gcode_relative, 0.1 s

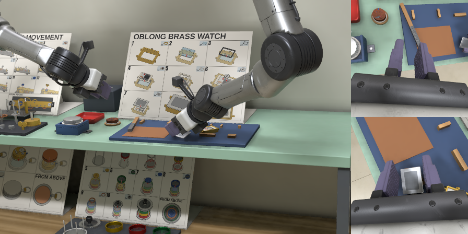R 210 -26 892, 43 74 -52, 90 -34 27, 41. L 180 184 993, 79 -21 -58, -26 -97 -1, 22. Base. Camera -1285 -562 1331, 91 33 -25, 33 -94 -5

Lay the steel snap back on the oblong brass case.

G4 P0
